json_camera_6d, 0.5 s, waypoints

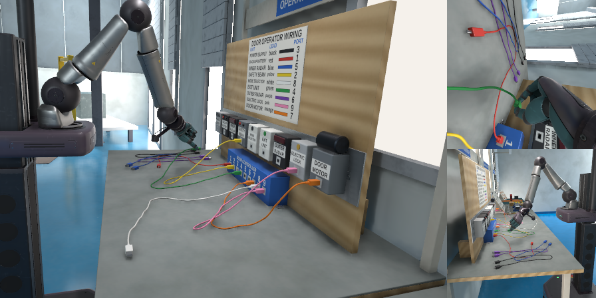R -120 -8 1386, 66 66 37, -31 -21 93, 3, tips 15 34 124, 16 60 126, 7 45 63, -10 43 56, -22 42 51. Base. Camera 392, 6 -98 -21
{"arm": {"position": [-0.120, -0.008, 1.386], "rotation": [-0.689, 0.721, -0.066, -0.309, -0.211, 0.927], "gripper": 0.003, "thumb": [0.015, 0.034, 0.124], "index": [0.016, 0.060, 0.126], "middle": [0.007, 0.045, 0.063], "ring": [-0.010, 0.043, 0.056], "little": [-0.022, 0.042, 0.051]}, "base": [0.000, 0.000, 0.000]}

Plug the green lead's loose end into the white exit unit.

{"arm": {"position": [-0.035, -0.026, 1.201], "rotation": [-0.689, 0.722, -0.066, -0.309, -0.211, 0.927], "gripper": 0.000, "thumb": [0.018, 0.051, 0.118], "index": [0.018, 0.042, 0.119], "middle": [0.007, 0.045, 0.063], "ring": [-0.011, 0.042, 0.056], "little": [-0.021, 0.041, 0.051]}, "base": [0.000, 0.000, 0.000]}
